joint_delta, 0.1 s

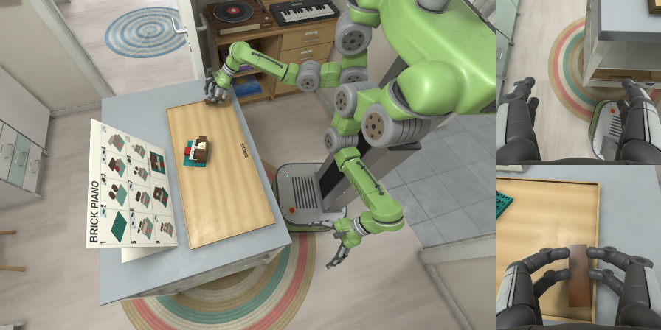R joints 16 -24 84 46 51 -90 79, 598 -250 51, 59 24 -77, 38 -93 0, 20, tips 18 -18 130, 18 18 130, -18 20 132, -18 -21 132. L joints 99 -66 66 105 74 -122 55, 168 421 -10, 52 16 -84, 27 -96 -2, 126, tips 18 74 147, 18 -74 147, -18 -74 147, -18 74 147. Torso joints 633. Base. Camera 451 547 835, -2 -48 -88, -100 4 1

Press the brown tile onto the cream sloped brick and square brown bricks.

R501504505496510489497501t500500500i500500500m500493497r500507497 B500500500
